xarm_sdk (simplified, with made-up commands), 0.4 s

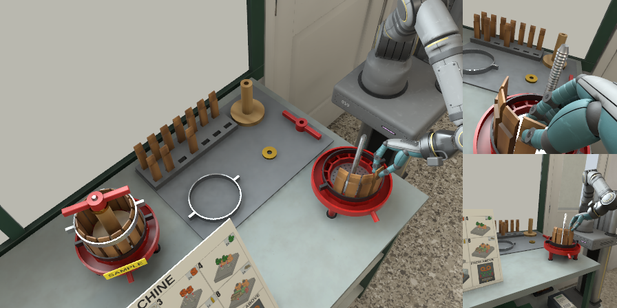R 410 211 183, 52 -9 -85, -17 -99 0, 2, tips 13 31 104, 20 45 105, 6 46 105. Base. Camera 1013 409 1024, -37 -46 -80, -73 68 -6
arm.set_servo_cartesian([410.4, 210.6, 183.1, 179.7, -31.6, -9.5])
arm.set_gripper_position(17)
arm.move_thumb(12.9, 31.3, 104.4)
arm.move_index(20.4, 45.3, 105.3)
arm.move_middle(5.5, 45.6, 105.5)
base.move(0.0, 0.0, 0.0)

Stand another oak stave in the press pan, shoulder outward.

arm.set_servo_cartesian([410.0, 210.3, 175.3, 179.7, -31.6, -9.5])
arm.set_gripper_position(0)
arm.move_thumb(13.8, 40.8, 100.4)
arm.move_index(19.0, 39.9, 103.3)
arm.move_middle(5.0, 40.2, 103.0)
base.move(0.1, 0.1, 0.0)
